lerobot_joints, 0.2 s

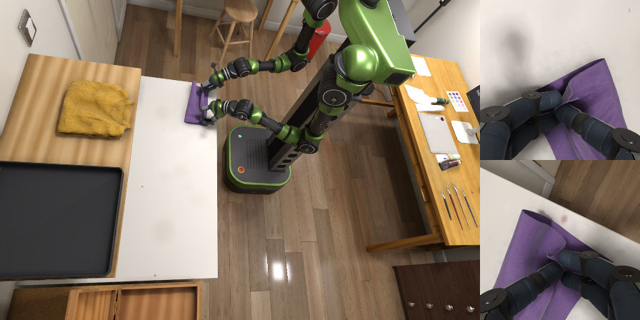R joints -23 -17 118 -6 -34 170, 495 -80 829, 50 -1 -87, -75 -50 -43, 0, tips 0 -6 142, 12 8 144, -12 7 145. L joints -20 -18 118 -2 -33 166, 495 103 828, 50 2 -87, 76 -48 43, 0, tips 0 4 140, 12 -7 144, -12 -7 144. Torso joints 593. Base. Camera 644 854 2041, -24 -40 -89, -97 3 25
{"right_j1.pos": -23.4, "right_j2.pos": -16.7, "right_j3.pos": 117.6, "right_j4.pos": -5.9, "right_j5.pos": -33.9, "right_j6.pos": 169.8, "right_grip.pos": 0, "right_thumb_x.pos": 0.0, "right_thumb_y.pos": -6.3, "right_thumb_z.pos": 141.6, "right_index_x.pos": 11.5, "right_index_y.pos": 7.8, "right_index_z.pos": 144.2, "right_middle_x.pos": -11.5, "right_middle_y.pos": 7.4, "right_middle_z.pos": 144.7, "left_j1.pos": -19.6, "left_j2.pos": -18.1, "left_j3.pos": 118.4, "left_j4.pos": -1.8, "left_j5.pos": -33.0, "left_j6.pos": 165.8, "left_grip.pos": 0, "left_thumb_x.pos": 0.0, "left_thumb_y.pos": 4.3, "left_thumb_z.pos": 140.4, "left_index_x.pos": 11.5, "left_index_y.pos": -7.1, "left_index_z.pos": 143.6, "left_middle_x.pos": -11.5, "left_middle_y.pos": -6.7, "left_middle_z.pos": 143.7, "t1.pos": 592.9, "forward.pos": 0.0, "left.pos": 0.0, "turn_left.pos": 0.0}

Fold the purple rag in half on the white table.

{"right_j1.pos": -23.8, "right_j2.pos": -16.7, "right_j3.pos": 117.9, "right_j4.pos": -6.5, "right_j5.pos": -34.2, "right_j6.pos": 170.4, "right_grip.pos": 0, "right_thumb_x.pos": 0.0, "right_thumb_y.pos": -7.8, "right_thumb_z.pos": 141.6, "right_index_x.pos": 11.5, "right_index_y.pos": 9.8, "right_index_z.pos": 144.2, "right_middle_x.pos": -11.5, "right_middle_y.pos": 9.4, "right_middle_z.pos": 143.6, "left_j1.pos": -19.9, "left_j2.pos": -18.0, "left_j3.pos": 118.7, "left_j4.pos": -2.3, "left_j5.pos": -33.3, "left_j6.pos": 166.3, "left_grip.pos": 0, "left_thumb_x.pos": 0.0, "left_thumb_y.pos": 8.3, "left_thumb_z.pos": 141.4, "left_index_x.pos": 11.5, "left_index_y.pos": -9.6, "left_index_z.pos": 143.6, "left_middle_x.pos": -11.5, "left_middle_y.pos": -9.7, "left_middle_z.pos": 143.8, "t1.pos": 592.9, "forward.pos": -0.1, "left.pos": -0.1, "turn_left.pos": 0.0}
